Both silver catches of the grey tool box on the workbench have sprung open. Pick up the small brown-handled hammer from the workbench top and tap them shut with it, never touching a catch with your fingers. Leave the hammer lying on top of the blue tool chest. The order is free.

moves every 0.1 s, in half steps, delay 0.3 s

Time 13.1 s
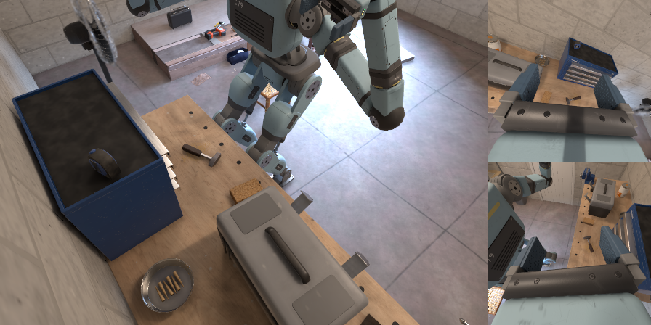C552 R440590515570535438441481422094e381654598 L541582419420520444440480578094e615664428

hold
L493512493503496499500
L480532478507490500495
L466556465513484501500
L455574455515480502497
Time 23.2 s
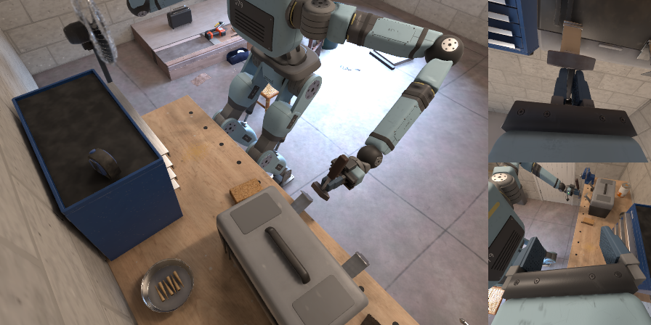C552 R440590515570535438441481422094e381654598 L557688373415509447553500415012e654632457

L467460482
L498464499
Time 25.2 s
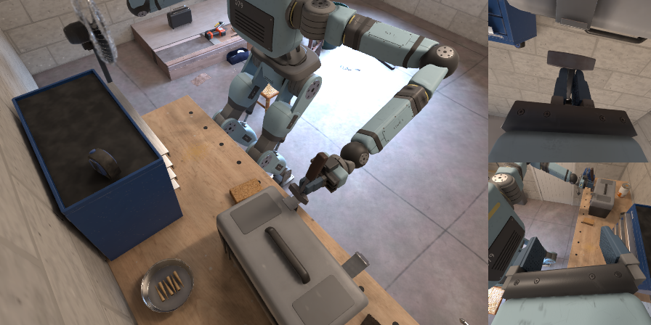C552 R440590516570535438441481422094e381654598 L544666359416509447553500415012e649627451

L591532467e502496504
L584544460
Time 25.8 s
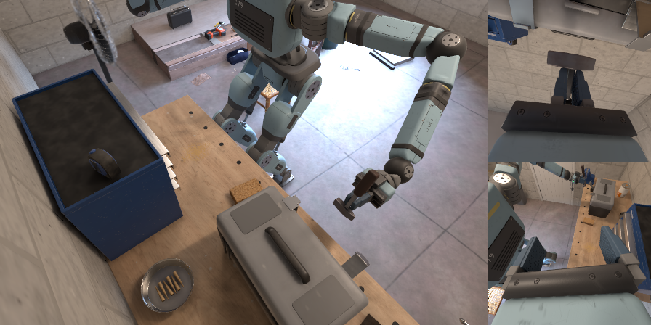C552 R440590515570535438441481422094e381654598 L575676348415509448553500415012e649623451

L547538435
L529526445
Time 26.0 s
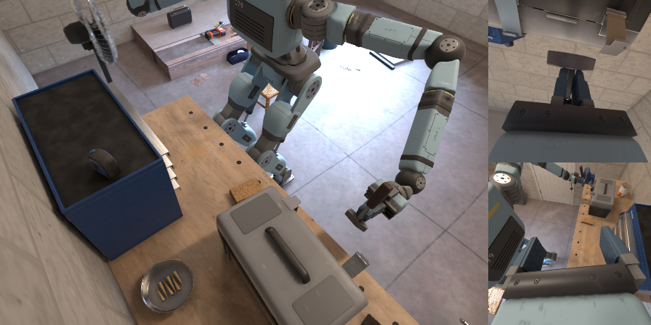C552 R440590515570536438441481422094e381654598 L583682343415509448552500415012e646625447

L513512463
L503502483
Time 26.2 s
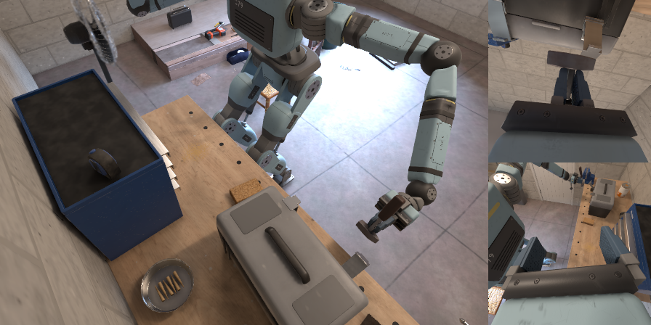C552 R440590515570535438441481422094e381654598 L590686336415509448552500415012e641627441

hold
L499498502
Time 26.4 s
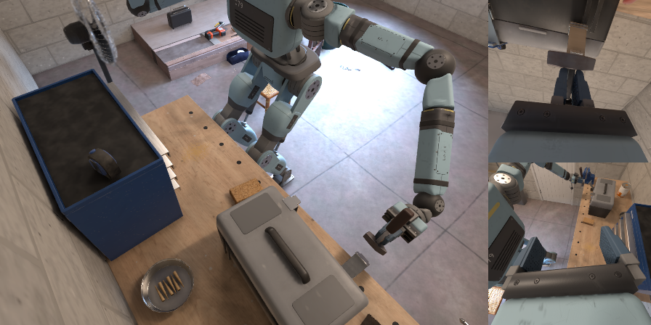C552 R440591515570536438441481422094e381654598 L593689330415509448552500415012e637629437

hold
hold
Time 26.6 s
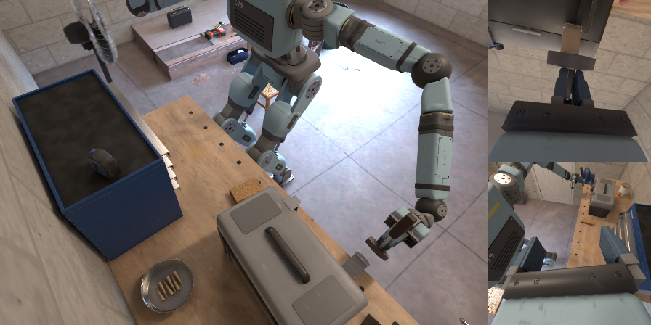C552 R440590515570536438441481422094e381654598 L593689329415509447553500415012e636629436

L470496484500498500500
L443492467
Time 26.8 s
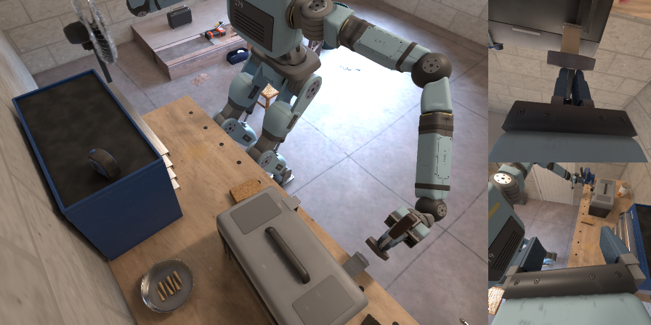C552 R440590515570536438441481422094e381654598 L593689329416509447553500415012e636629436

L434472462
L440452463
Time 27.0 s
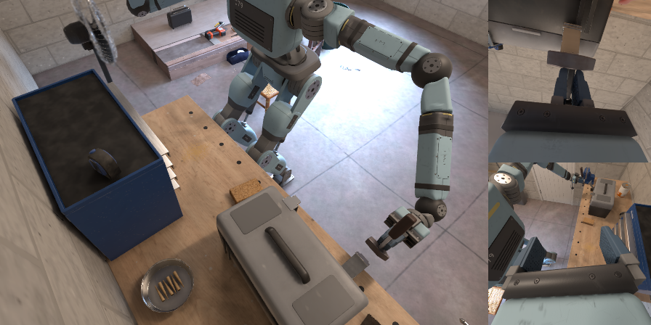C552 R440590515570536438441481422094e381654598 L590689328416509447553500415012e635629435

L447448467500500500500
L453454473
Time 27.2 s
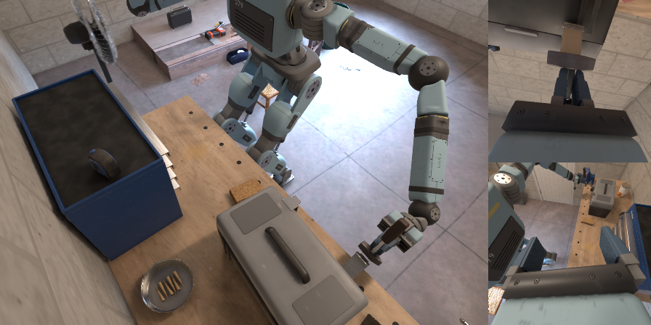C552 R440591515570536438441481422094e381654598 L583687323416510447554500416012e633630433

L480462490
L509462505
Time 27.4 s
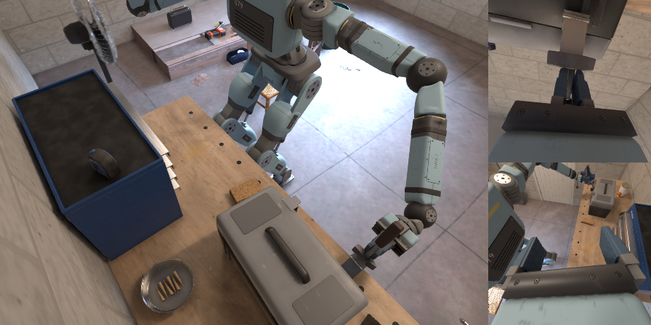C552 R440590515570536438441481422094e381654598 L577681320416510447553500415012e631631432

L504450500
L478444486
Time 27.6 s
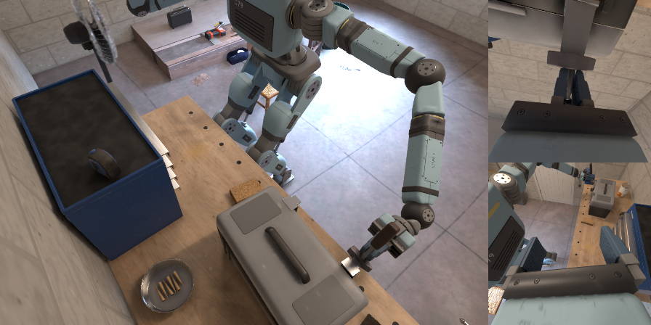C552 R440591515570535438441481422094e381654598 L574677318416510447553500416012e631630432

L448464470
L434494459
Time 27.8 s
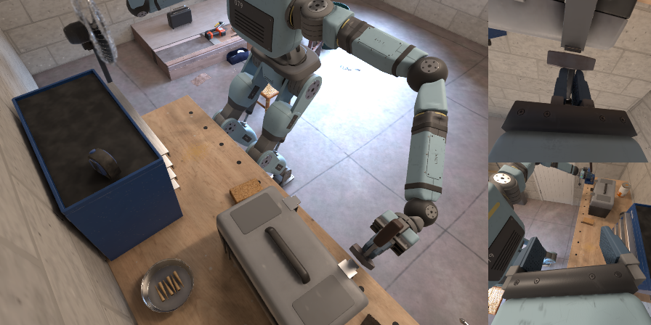C552 R440590515570536438441481422094e381654598 L575672318416510447553500416012e633629433

L446528466
L467550477
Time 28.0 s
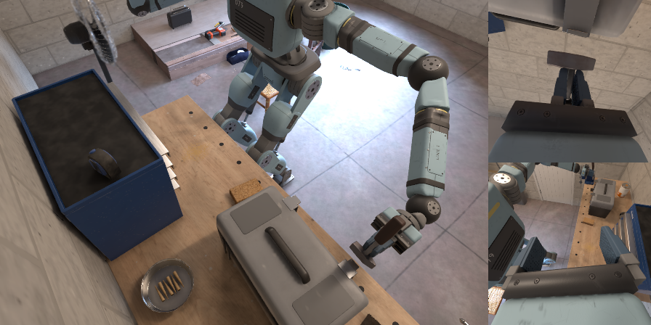C552 R440590515570535438441481422094e381654598 L570668315416510447553500415012e631630432

L476562485
L477558488
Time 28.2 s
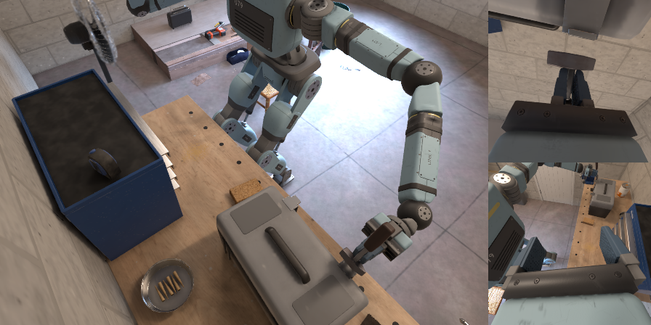C552 R440591515570535438441481422094e381654598 L563670311416510447553500415012e625632427

L489534495
L501500503
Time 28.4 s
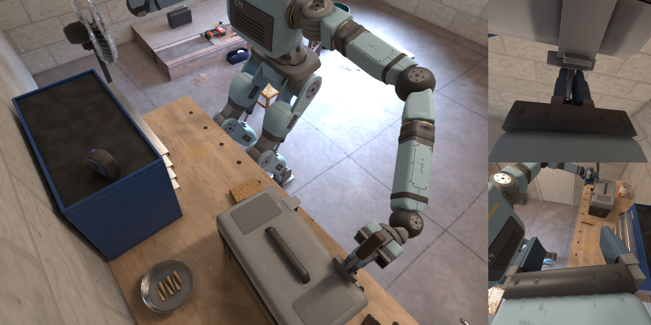C552 R440590516570535438441481422094e381654598 L561674310416507446554500416012e620634424

L517472511
L530450521
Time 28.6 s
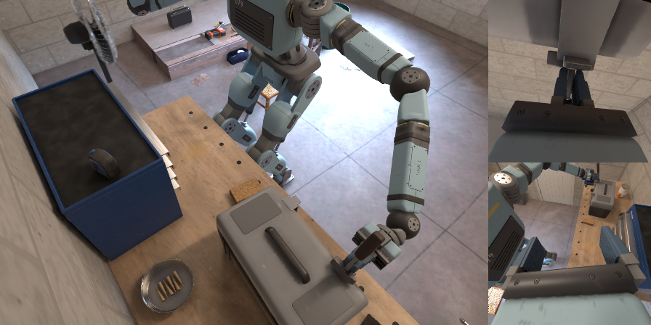C552 R440590518570535438441480422094e381654598 L561673310416506445555499416012e619635424

L525452520
L508478510
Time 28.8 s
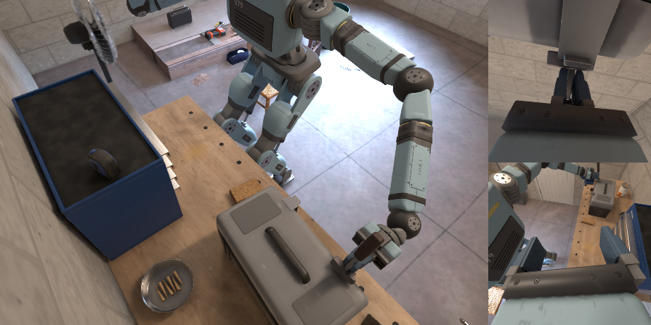C552 R440591514570536438440481422094e381654598 L562673310416510447554500416012e623633426

hold
hold
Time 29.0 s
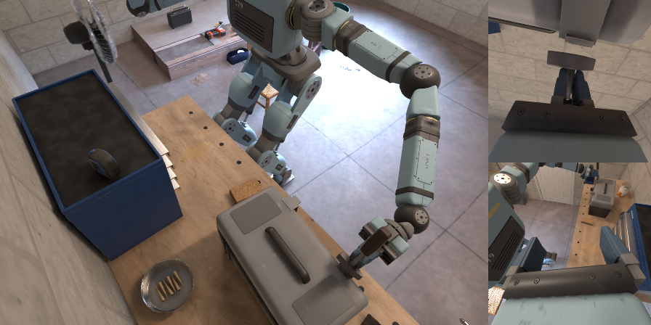C552 R440590516570535438441481422094e381654598 L565666312416510447554500416012e627631429

hold
L501492506
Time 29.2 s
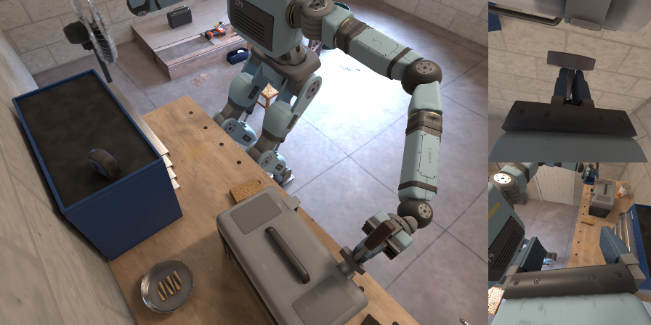C552 R440590515570535438441481422094e381654598 L565667312416510447554500416012e627631429

L490488513497504498500
L470484522490510494500
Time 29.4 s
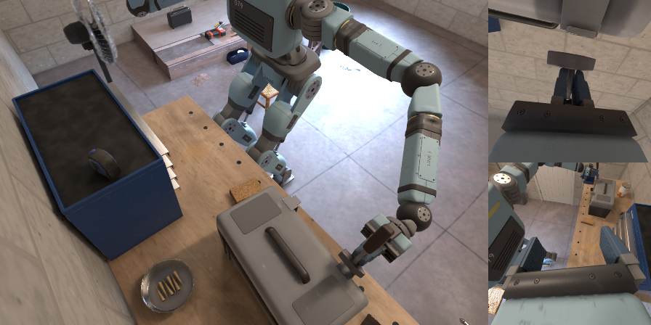C552 R440591515570536438441481422094e381654598 L565667312416510447553500416012e627631429

L450474535481518488500
L431460551473526483500
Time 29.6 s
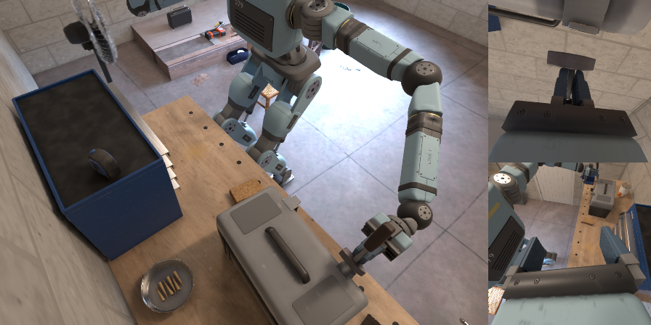C552 R440590515570535438441481422094e381654598 L564666313415510448553499415012e628631429

L417454562468530480500
L414454562468530480500
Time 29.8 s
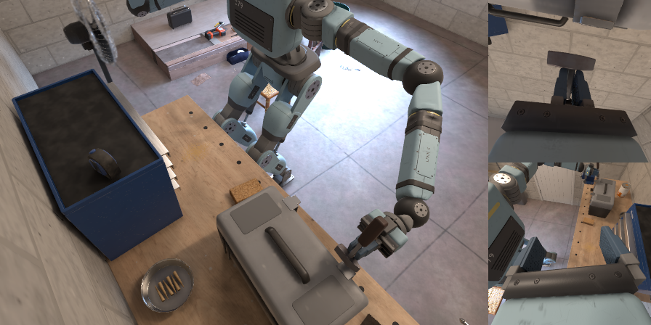C552 R440591515570536438441481422094e381654598 L559664316413511452547491412012e629630430

L415458561469532481500
L414462560468532480500
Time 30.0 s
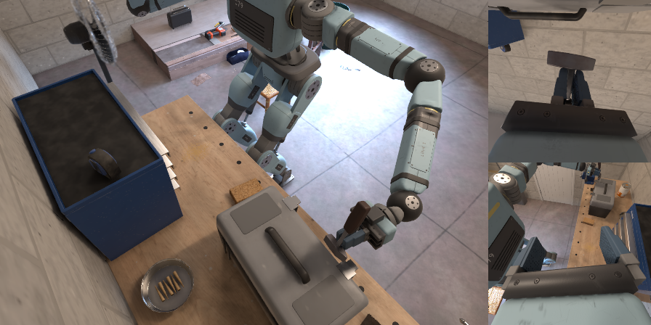C552 R440590515570535438441481422094e381654598 L550659323409512461535477409012e630630431

L414464560467532482500
L414464560467532482500
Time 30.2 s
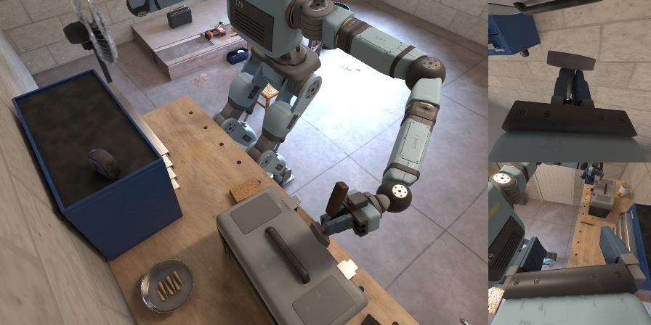C552 R440590515570535438441481422094e381654598 L541654330406515470522464410012e630629431

L411466560466532483500
L409466559465532485500
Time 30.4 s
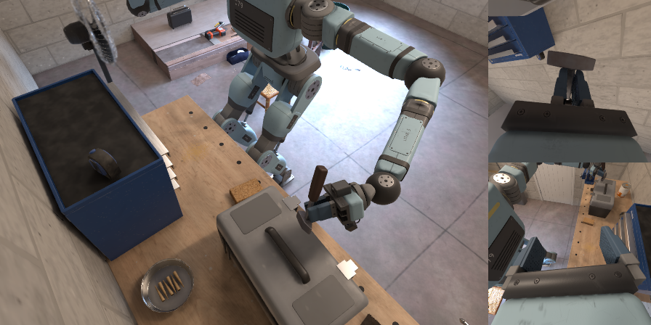C552 R440590515570536438441481422094e381654598 L531650336404519480508451413012e628629430

L410468557463532487500
Re499500502 L411472556462534488500e459496475
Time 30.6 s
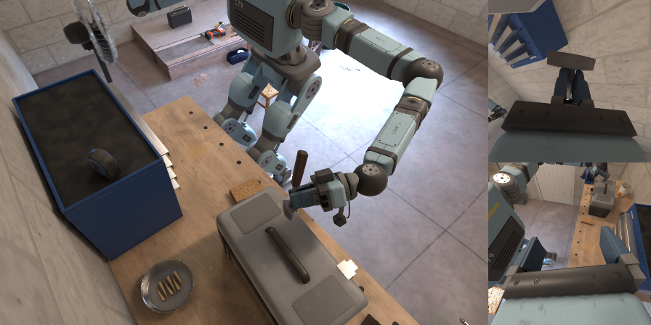C552 R440590515570535438441481422094e381654598 L521647343404524489494440420012e626630428

L409474556462534488500e452494471
L406470557461536487500e445492471
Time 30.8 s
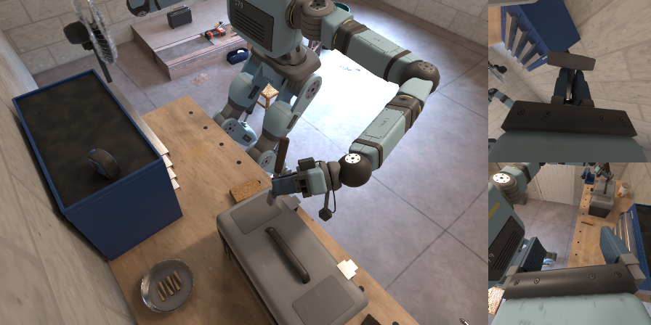C552 R440590515570536438441481422094e381654598 L511643349404528497482430431012e622630426

L407478555462534488500e441492470
L409478552462532488500e437486473
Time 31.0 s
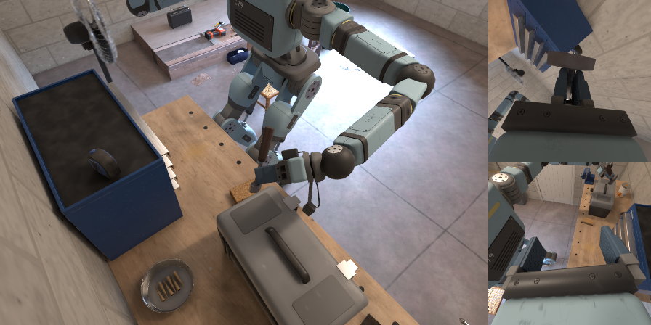C552 R440590515570536438441481422094e381654598 L502641355406532505470422445012e617630422

L408480554461534490500
L408480554461534490500
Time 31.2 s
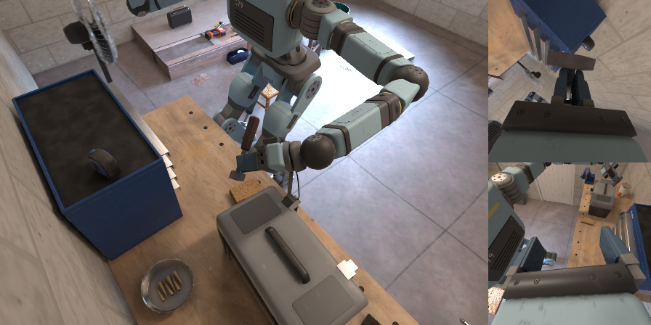C552 R440590515570535438441481422094e381654598 L491638362408538512460417461012e611629419

L409482552463534491500
L407480551464534494500
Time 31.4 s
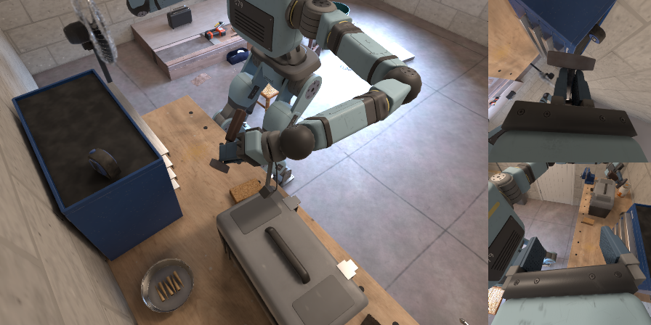C552 R440591515570536438441481422094e381654598 L481636367412544518453414480012e603627416

L407482551465530495500
L408484549468528494500
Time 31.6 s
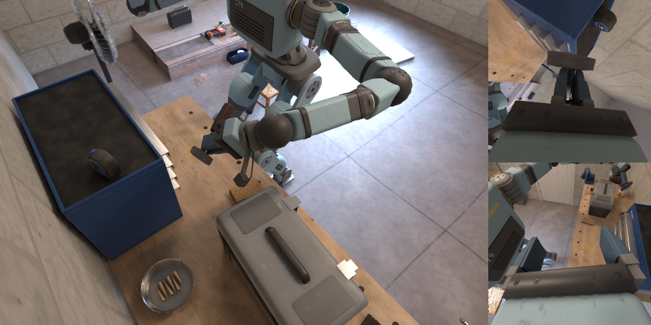C552 R440590515570535438441481422094e381654598 L471634373417550522448415499012e595626413

L407484548468528494500e409470488
L405484547468528494500
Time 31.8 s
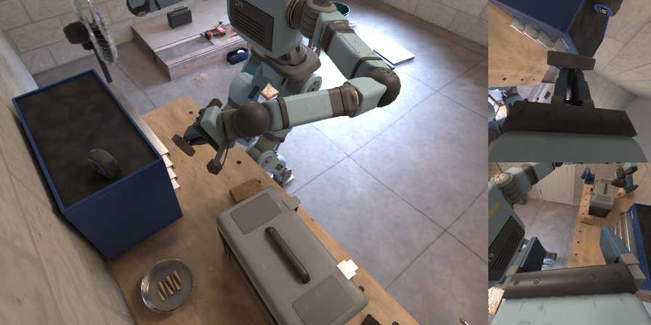C552 R440590515570536438441481422094e381654598 L461633379421555525447417517012e586624411

L405486547466528493500
L404492544464532494500
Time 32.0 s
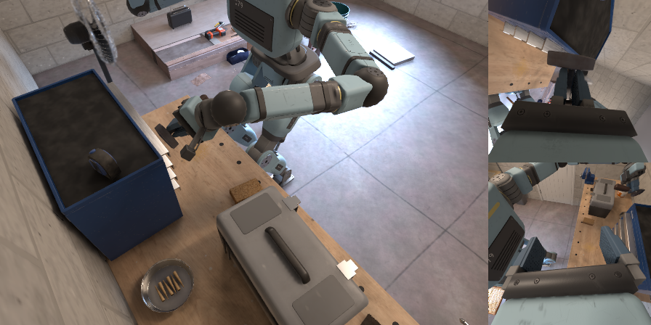C552 R440591515570536438441481422094e381654598 L450631384425561527448421533012e576621410

L405496540462534493500
L408498535460536492500
